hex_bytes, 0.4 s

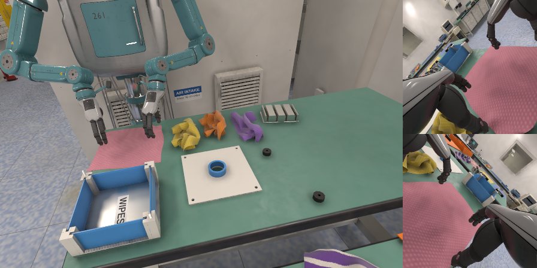R -405 451 684, 0 100 0, 36 0 -93, 83, tips 15 -2 124, 21 96 125, 4 96 126. L -215 452 708, 0 100 1, 15 -1 99, 83, tips 15 2 124, 22 -96 125, 4 -96 125. Base. Camera 503, -5 57 82, 100 8 0

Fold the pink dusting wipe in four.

7E88918068007FE9E32218008008008008008008008008007D074F80380A7FD68920E800800800800800800800800800800800800
